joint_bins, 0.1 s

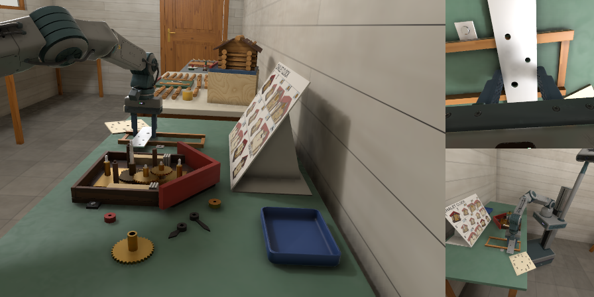R joints -13 71 50 54 -48 72 -11, 638 368 842, -1 1 -100, -90 44 1, 50. Torso joints 496. Base. Camera 415 -680 1186, 41 84 -35, 91 -42 5

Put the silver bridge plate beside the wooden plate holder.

128 128 128 128 129 128 128 152 128 128 128 128
